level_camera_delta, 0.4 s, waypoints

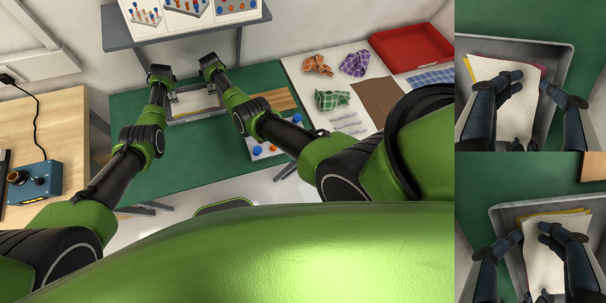R -88 795 667, 0 100 -1, 26 -1 -97, 24, tips 0 -21 146, 12 20 147, -12 20 146. L -278 796 615, 0 100 -1, -26 1 96, 24, tips 0 21 146, 12 -20 147, -12 -20 147. Base. Head -15 69. Camera 1630, 0 93 36, 100 0 0

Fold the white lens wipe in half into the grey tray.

R498494507t500500500i500500500m500500500 L498494506500500500501t500500500i500499500m500500500 B500500500
